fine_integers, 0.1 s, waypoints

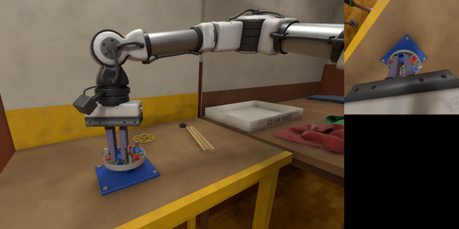R 502 449 78, 0 0 -100, 16 99 0, 13. Base. Camera 137 385 265, 95 -16 -26, -17 -99 0
50208,44889,7751,2538,31271,-41,1261,0,0,0

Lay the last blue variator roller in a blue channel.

50243,44828,6636,2655,31260,-50,2261,49,87,0
